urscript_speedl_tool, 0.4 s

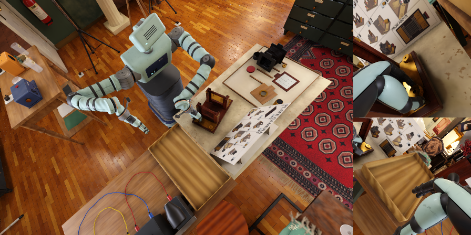R -363 783 319, 0 100 0, 77 0 -64, 81, tips 13 -10 103, 18 89 104, 3 90 105. L -60 998 424, 0 100 0, -91 0 41, 11, tips 13 -23 104, 13 -56 106, 6 -38 58. Base. Camera 1037, -18 89 41, 98 20 0

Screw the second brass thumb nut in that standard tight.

speedl(in_tool([0.000, 0.000, 0.000, 0.00, 0.00, 0.00]), a=5) # right
rq_move(0) # right
set_thumb([0.000, 0.000, 0.000]) # right
set_index([0.000, 0.000, 0.000]) # right
set_middle([0.000, 0.000, 0.000]) # right
speedl(in_tool([0.000, 0.000, 0.000, 0.00, 0.00, 0.00]), a=5) # left
rq_move(255) # left
set_thumb([-0.011, -0.008, 0.001]) # left
set_index([0.010, 0.006, -0.001]) # left
set_middle([0.000, 0.000, 0.000]) # left
set_base([0.000, 0.000, 0.000])
